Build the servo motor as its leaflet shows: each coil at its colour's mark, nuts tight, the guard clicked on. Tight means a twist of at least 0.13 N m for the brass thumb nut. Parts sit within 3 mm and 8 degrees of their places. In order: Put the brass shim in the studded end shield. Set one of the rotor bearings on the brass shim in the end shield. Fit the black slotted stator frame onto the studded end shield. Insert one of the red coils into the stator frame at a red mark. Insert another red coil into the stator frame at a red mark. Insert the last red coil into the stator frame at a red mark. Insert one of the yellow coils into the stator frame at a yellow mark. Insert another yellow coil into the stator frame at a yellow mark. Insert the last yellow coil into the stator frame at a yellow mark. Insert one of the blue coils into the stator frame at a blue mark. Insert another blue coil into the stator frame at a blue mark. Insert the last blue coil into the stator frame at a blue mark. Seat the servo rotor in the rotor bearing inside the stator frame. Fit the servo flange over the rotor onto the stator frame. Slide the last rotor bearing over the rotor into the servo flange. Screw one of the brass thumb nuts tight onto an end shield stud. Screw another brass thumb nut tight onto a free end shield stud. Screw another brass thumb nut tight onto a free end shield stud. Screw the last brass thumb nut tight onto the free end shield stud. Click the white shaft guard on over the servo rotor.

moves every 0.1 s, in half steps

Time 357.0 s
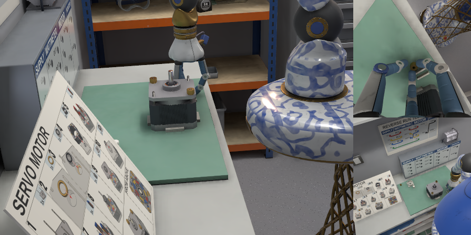C526 R500639583499600500544501410021t500481647i516509647m484509647e543510562

hold
hold
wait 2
Rt500505500i496497500m505497500
hold
Rt500505500i495497500
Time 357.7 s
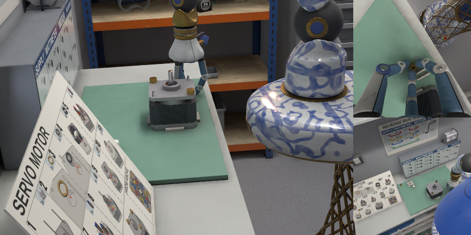C526 R500639583499600500544501410017t500485647i515508647m485508647e543510562

Rt500505500i500500499m500500499
Rt500505500i500501499m500501499
Rt500501499i496499498m504499498
Rt500503498i491496497m509495497
Rt500505496i487492494m513492494
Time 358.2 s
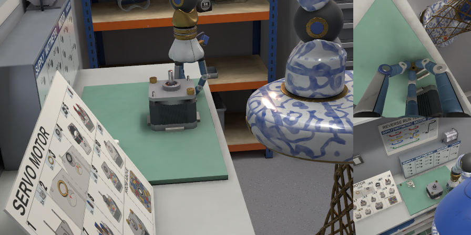C526 R500639583499600500544501410013t500488647i514508647m486507647e543510562

Rt500507496i487493494m513493494
Rm513495494
Ri488495494
hold
hold
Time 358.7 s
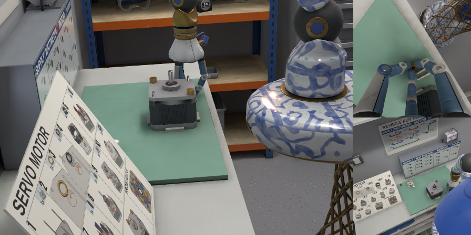C526 R500639583499600500544501410012t500489646i514507647m486507647e543510562

R500476500500498500500
R500450500500494500500
R500422496500486500500
R498404492501476498500
R493392484501466498500
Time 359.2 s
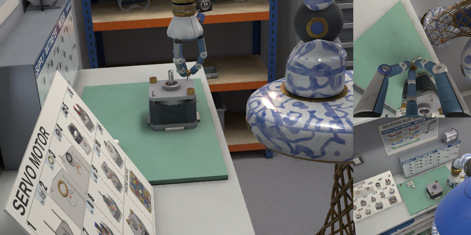C526 R499621582499600501556502417012t500489646i514507647m486507647e555505558

R489394475500460500500
R484412463498460499500
R480436451499460497500
R473464436499460497500
R466484423498460499500
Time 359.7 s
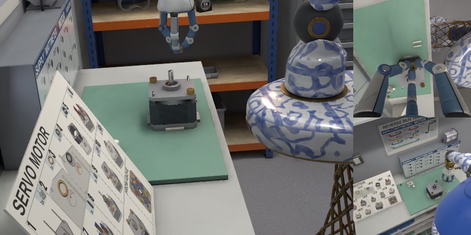C526 R495603571499600501580501440012t500489646i514507647m486507647e566503554

R461496408498456499500t500506497i487496494
R457500399500454500500
R457502394499454502500
R458506397497458501500
R464520414497466501500
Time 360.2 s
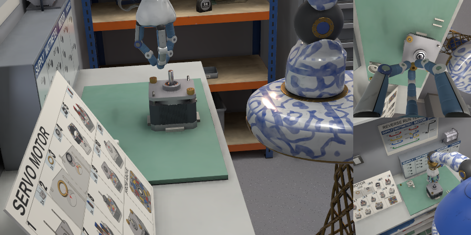C526 R483604542499600501598501480012t500489646i514507647m486507647e557505551

R473534436497474501500
R485542461499482502500
R492544482499490502500
R497528494
R500510500
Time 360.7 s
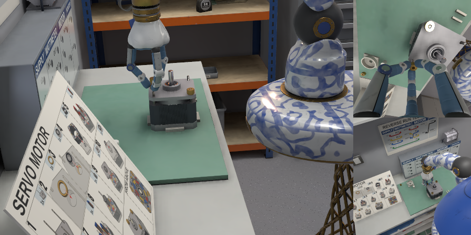C526 R479613534499600500600501492012t500489646i514507647m486507647e548508549

R502500501
Rm514496493
R499500502500498500500
R496504502498498492500
R492506502496500486500
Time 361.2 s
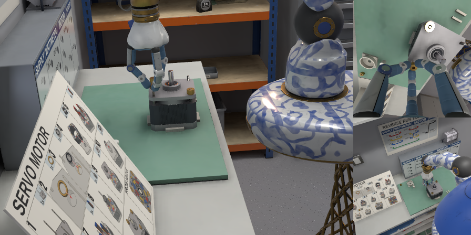C526 R479613534501600500600499492012t500489646i514507647m487507647e546508549

R492508502
R497508501499500497500e491506492
R503506499
R501506498
hold
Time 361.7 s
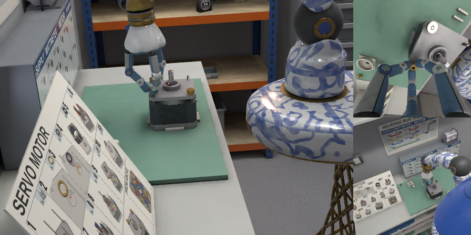C526 R479615535505600499600494492012t500489646i514507647m487507647e543510549

hold
R500500500
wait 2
R504504498509506501500
R505508496517512503500
R505506496512522503500
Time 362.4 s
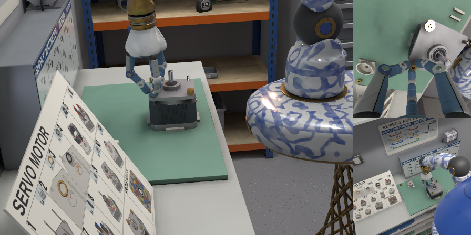C526 R479617534504600505599497486012t500488646i514506647m487507647e543510547

R505504499505532503500
R505502499501544505500
R505500499500558507500
R505500499500582507500i485499494m512495494
R504502498501604505500
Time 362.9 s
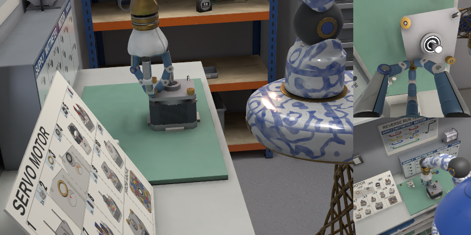C526 R479617534501600505576502435012t500487646i515505647m488507646e545509546

R504502498502616504500
R502500497503618502500
R502500497505616503500t500507497i485500494m511494494
R500502496504616505500
R499502497504618505500
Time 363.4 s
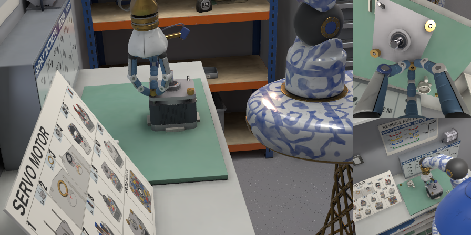C526 R480617534502600506489506401013t500486647i514505647m487506646e545509542

R498502496502618504500
R498502496502618504500
R497500498504618505500e500502479
R497500498504616505500
R497502498504616505500
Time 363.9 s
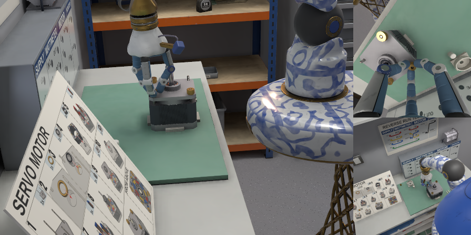C526 R480617534504600505404505474013t500486647i513505646m486505646e545510538

R497502501504618505500
R497500501504618505500
R496502502504618505500
R496502502504618505500t500509496i488499495m513497495
R498500503506618506500
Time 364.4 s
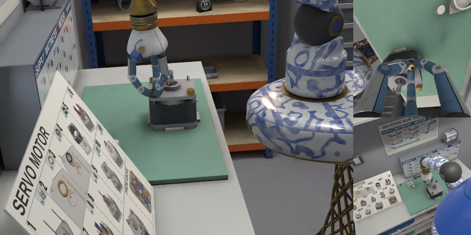C526 R480617534504600503432500573013t500487647i513506646m486505647e546510534

R498500503506616506500e507504476
R498502503504616505500
R500502504504618505500
R500502504504618505500
R502502504504618505500
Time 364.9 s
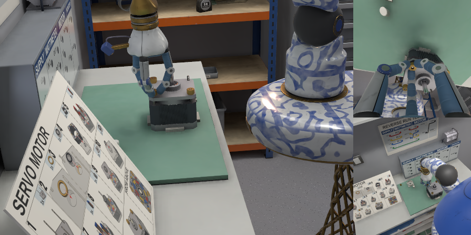C526 R479617534502600503532497595012t500487647i513506646m486506647e547511529

R502502504504618505500
R502502504505614503500e505510464
R503502502505594503500
R503502502503568502500
R503502502502536501500
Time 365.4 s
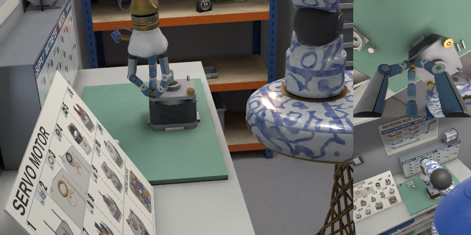C526 R479617534501600504591497541012t500487647i513506647m486506647e548513522

hold
hold
R503500502502496497500t500506497i491499497m509496496
R503500502503490495500t500502499i497500499m503499499
Rt500499500i501500500m500501500
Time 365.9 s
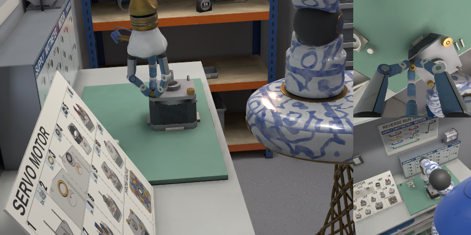C526 R479617534503600505590495543014t500486647i514506647m486506647e548514521

R503500502501492498500t500499500i501501500m499501500
R502500501501474498500t500499500i501501500m498502500
R500500500498448496500t500499500i502502500m498502500
R500500500497418494500t500496499i503503499m497503499
R499500502495394493500t500495499
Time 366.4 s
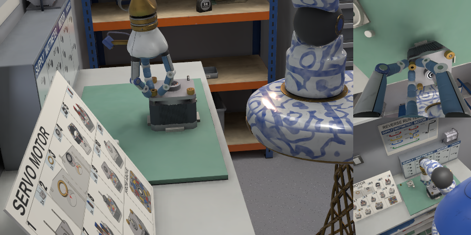C526 R480617534504600506560493579021t500482647i517508647m483508647e547513523

R499498502492384493500t500497500i501502500m499502500
R499498502492382493500t500499500m500501500
R500500500494382494500
R500500500494382494500i499500500
R500500500492382493500
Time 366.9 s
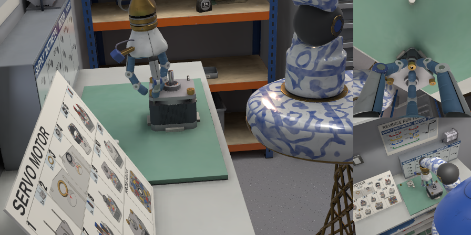C526 R479617534504600506456496590024t500480646i517510647m483510647e546511531

R500500500493382492500
R498500499495382493500
R498498499492382493500
R500498500492382493500
R500500500495382493500
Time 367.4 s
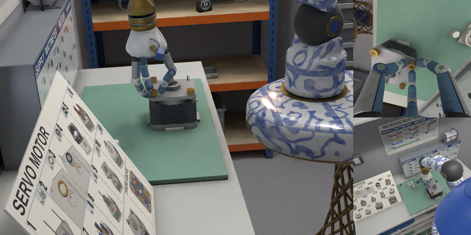C526 R479617534505600506400504501023t500481646i517510647m483510647e545510537

R501500498495382493500
R501500498493382492500
R500500500492382493500
R500500500492384493500e499498509
R500498500494382494500
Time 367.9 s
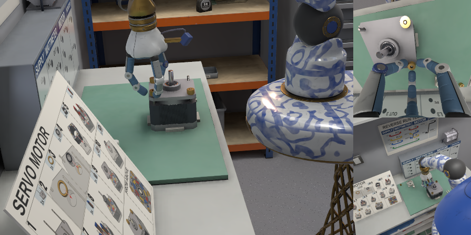C526 R479617534504600506454508412023t500481646i517510647m483510647e544510540

R500498500495382493500
R502500501495382493500
R502500501492382493500
R502500501492382493500
R502500501494382494500
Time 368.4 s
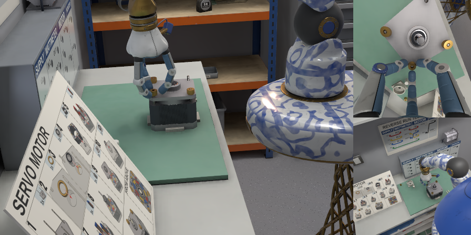C526 R479617534504600506549503413023t500481646i517510647m483510647e544509544

R500500500494382494500
R500498500495386493500
R500500500496406495500
R500502500496432495500
R502500501497462498500
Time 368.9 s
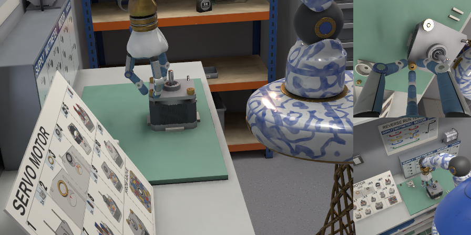C526 R480617534504600506599497490023t500481646i517510647m483510647e543510548

hold
R500500500500498500500
R500500500
Rt500502500i497499500m503499500
R502500501499504502500t500505500i495497500m505498500
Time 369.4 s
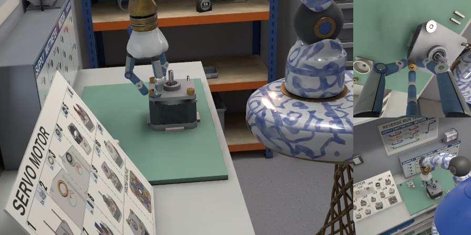C526 R480617534504600506600497493023t500481646i517509647m483510647e543510548

R502500501497508505500m504497500
R502500501497510505500t500505500i495497500m505497500
R503500499499512506500t500499500i499499500m505497500
R501500498500530504500t500503499i496498498m503498498
R501500498501554503500t500508496i491495495m508495495
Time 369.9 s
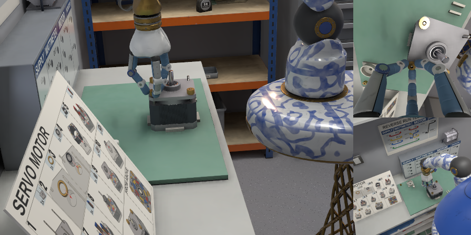C526 R480617534500600504596501473015t500483647i513507647m488507647e545509548

R498500499502582501500t500512494i486493492m511493492
R498500499503606502500t500512494i485493492m512492493
R499500497504616505500
R499500497504618505500
R498498499502618504500i486493492m510492494e499502478
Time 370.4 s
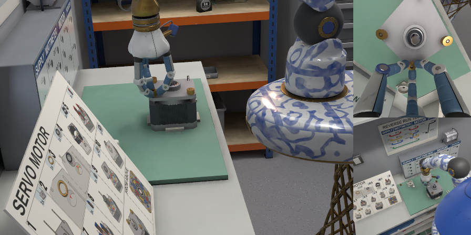C526 R480617534501600505530505405012t500485646i512506647m489507646e545509545

R498500499502618504500
R498500499504618505500
R497498501505620503500
R497500501503620502500
R497500501502618504500
